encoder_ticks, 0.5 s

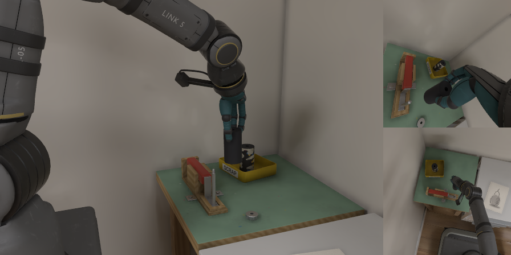R joints 21 8 39 111 23 31 -45, 468 180 167, 1 0 -100, 71 71 0, 31, tips 12 17 104, 20 60 105, 6 60 105. Torso joints 570. Base. Camera 166 -474 388, 30 91 -28, 95 -31 -2
2285,2139,2489,3313,2310,2404,1532,31,12,17,104,20,60,105,6,60,105,570,0,0,2048

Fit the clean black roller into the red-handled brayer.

2304,2091,2505,3366,2374,2405,1483,16,13,28,102,19,54,104,6,55,103,571,0,0,2048
